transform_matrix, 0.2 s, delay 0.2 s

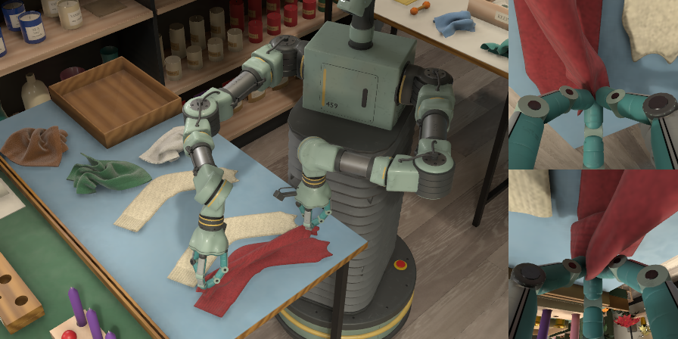R 725 -121 60, 40 6 -91, 31 93 20, 2, tips 0 -10 145, 7 4 143, -8 4 143. L 427 33 61, 0 0 -100, -41 -91 0, 0, tips 0 11 144, 6 -4 143, -5 -2 142. Base. Camera 1600 472 1315, -68 -35 -65, -44 90 -2
right matrix: -0.859 0.314 0.403 0.725 0.369 0.927 0.064 -0.121 -0.354 0.204 -0.913 0.060; gripper: 0.002; thumb: 0.000 -0.010 0.145; index: 0.007 0.004 0.143; middle: -0.008 0.004 0.143
left matrix: 0.914 -0.406 0.004 0.427 -0.406 -0.914 0.003 0.033 0.003 -0.005 -1.000 0.061; gripper: 0.000; thumb: 0.000 0.011 0.144; index: 0.006 -0.004 0.143; middle: -0.005 -0.002 0.142
base: 0.000 0.000 0.000

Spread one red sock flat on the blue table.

right matrix: -0.860 0.315 0.403 0.722 0.370 0.927 0.064 -0.132 -0.353 0.204 -0.913 0.048; gripper: 0.000; thumb: 0.000 0.001 0.138; index: -0.007 -0.004 0.134; middle: 0.006 -0.004 0.134
left matrix: 0.913 -0.407 0.004 0.425 -0.407 -0.913 0.002 0.021 0.003 -0.004 -1.000 0.049; thumb: 0.000 0.000 0.138; index: -0.006 0.003 0.135; middle: 0.006 0.004 0.135
